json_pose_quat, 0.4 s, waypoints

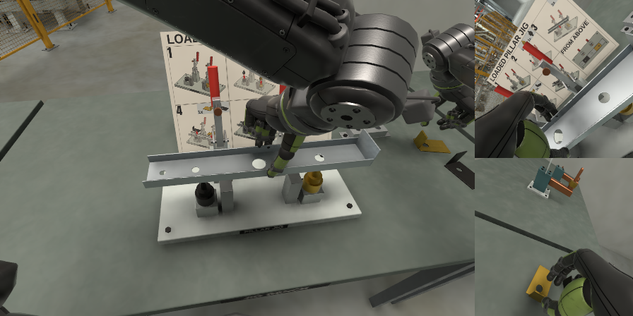R 650 -394 82, 11 0 -99, 7 -100 0, 25, tips 15 26 124, 23 67 125, 6 67 125, -10 40 66, -21 39 59. L 371 13 169, -7 21 -97, -95 -31 0, 50, tips 16 -14 124, 24 -79 125, 7 -79 125, -10 -42 56, -22 -42 51. Base. Head 11 47. Camera 102 13 448, 67 13 -74, 19 -98 0
{"right": {"position": [0.650, -0.394, 0.082], "rotation": [0.001, -0.998, -0.035, -0.054], "gripper": 0.025, "thumb": [0.015, 0.026, 0.124], "index": [0.023, 0.067, 0.125], "middle": [0.006, 0.067, 0.125], "ring": [-0.010, 0.040, 0.066], "little": [-0.021, 0.039, 0.059]}, "left": {"position": [0.371, 0.013, 0.169], "rotation": [0.067, -0.803, 0.585, 0.091], "gripper": 0.050, "thumb": [0.016, -0.014, 0.124], "index": [0.024, -0.079, 0.125], "middle": [0.007, -0.079, 0.125], "ring": [-0.010, -0.042, 0.056], "little": [-0.022, -0.042, 0.051]}, "base": [0.000, 0.000, 0.000], "head": [0.192, 0.823]}

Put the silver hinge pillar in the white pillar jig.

{"right": {"position": [0.649, -0.394, 0.082], "gripper": 0.026, "middle": [0.006, 0.068, 0.125], "little": [-0.021, 0.039, 0.060]}, "left": {"position": [0.377, 0.006, 0.155], "rotation": [0.067, -0.804, 0.584, 0.090], "gripper": 0.035, "thumb": [0.017, -0.043, 0.117], "index": [0.023, -0.064, 0.122], "middle": [0.006, -0.064, 0.121], "ring": [-0.010, -0.041, 0.057]}, "head": [0.199, 0.822]}
